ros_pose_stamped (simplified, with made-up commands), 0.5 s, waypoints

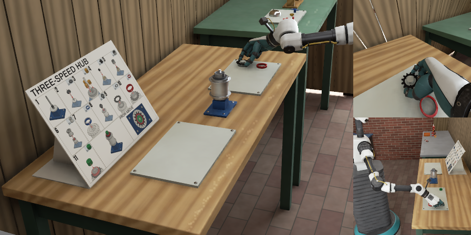R 495 -662 26, 63 16 -76, 26 -97 1, 33, tips 15 13 124, 15 78 125, 6 44 68, -10 40 61, -21 40 55. Base. Camera 751 1228 735, 2 -89 -45, -100 1 -6
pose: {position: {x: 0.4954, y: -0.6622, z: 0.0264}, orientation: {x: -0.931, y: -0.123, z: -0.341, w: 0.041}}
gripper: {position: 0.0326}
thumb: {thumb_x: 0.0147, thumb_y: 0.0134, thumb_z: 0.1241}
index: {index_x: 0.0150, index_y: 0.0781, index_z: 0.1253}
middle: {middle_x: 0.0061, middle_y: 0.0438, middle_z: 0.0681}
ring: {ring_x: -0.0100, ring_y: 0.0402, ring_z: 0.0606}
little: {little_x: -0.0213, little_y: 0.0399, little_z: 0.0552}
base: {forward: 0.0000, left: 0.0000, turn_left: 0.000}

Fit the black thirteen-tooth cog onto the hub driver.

pose: {position: {x: 0.4990, y: -0.6531, z: 0.0511}, orientation: {x: -0.931, y: -0.123, z: -0.341, w: 0.041}}
gripper: {position: 0.0172}
thumb: {thumb_x: 0.0158, thumb_y: 0.0274, thumb_z: 0.1231}
index: {index_x: 0.0160, index_y: 0.0638, index_z: 0.1233}
middle: {middle_x: 0.0061, middle_y: 0.0448, middle_z: 0.0632}
ring: {ring_x: -0.0099, ring_y: 0.0419, ring_z: 0.0562}
little: {little_x: -0.0215, little_y: 0.0412, little_z: 0.0518}
base: {forward: 0.0000, left: -0.0001, turn_left: 0.000}
